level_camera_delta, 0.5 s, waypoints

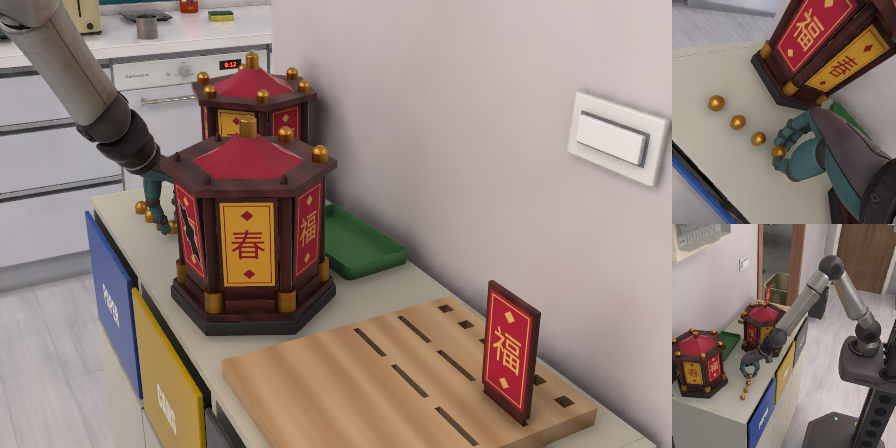R -255 527 1133, 0 100 0, 69 1 72, 12, tips 15 31 124, 24 59 126, 6 58 126, -10 43 56, -22 41 51. Base. Camera 1450, 1 42 91, 100 -2 0

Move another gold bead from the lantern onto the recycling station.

R500509500500500500515t500491500i500509500m500510500r500499502l500500502 B500500500
